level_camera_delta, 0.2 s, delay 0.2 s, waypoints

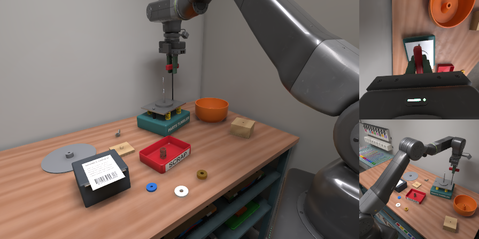R -32 159 867, 0 100 0, 81 0 -59, 16. Base. Camera 402, 0 42 91, 100 0 0

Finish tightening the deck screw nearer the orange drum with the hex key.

R501501500500531500484 B500500500
